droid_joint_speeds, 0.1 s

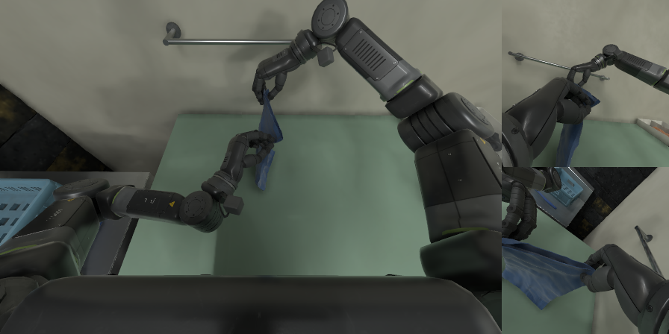R joints 86 27 -66 75 107 -76 -42, 531 -45 262, 1 11 -99, 4 99 11, 0, tips 15 46 121, 20 58 125, 4 55 125, -13 51 122, -28 53 109. L joints 51 35 -87 141 -40 -69 128, 361 -47 251, 48 -82 -31, -78 -23 -59, 0, tips 16 -47 122, 21 -59 126, 4 -53 124, -13 -51 121, -27 -53 110. Torso joints 295. Base. Head 0 54. Camera 84 0 573, 55 0 -84, 0 -100 0

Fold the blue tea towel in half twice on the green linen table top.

[0.08, 0.01, 0.01, -0.15, 0.08, -0.11, -0.10, 1.00, 0.000, 0.000, 0.000, 0.000, 0.000, 0.000, 0.000, 0.000, 0.000, 0.000, 0.000, 0.000, 0.000, 0.000, 0.000, 0.11, -0.12, 0.07, -0.04, 0.18, -0.05, -0.07, 1.00, 0.000, 0.000, 0.000, 0.000, 0.000, 0.000, 0.000, 0.000, 0.000, 0.000, 0.000, 0.000, 0.000, 0.000, 0.000, 0.005, 0.000, 0.000, 0.00, 0.00, 0.00]
